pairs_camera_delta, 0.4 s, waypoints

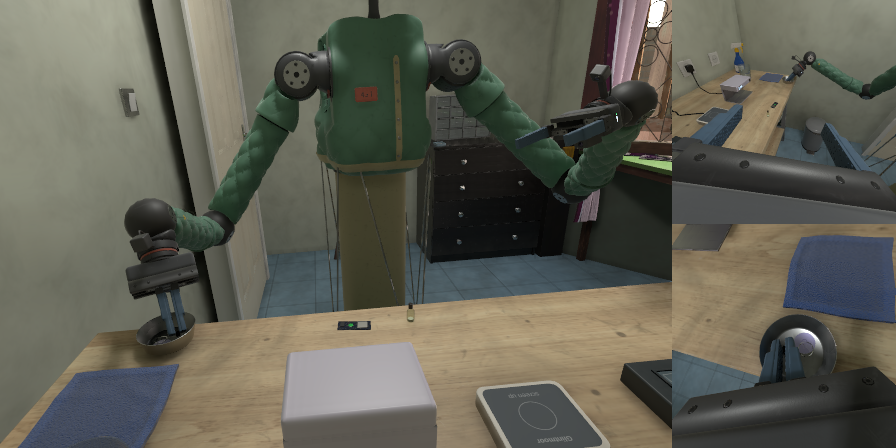R -275 177 630, 37 88 -31, -88 22 -42, 6. L 398 -159 699, -90 39 -16, -24 -15 96, 110. Camera 1241, -6 -94 -35

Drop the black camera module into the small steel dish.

R: position x=+1 y=+1 z=+0 rotation rx=+0.0 ry=-0.1 rz=+0.1 grip=+9 | L: position x=+0 y=+0 z=+0 rotation rx=-0.1 ry=+0.0 rz=+0.0
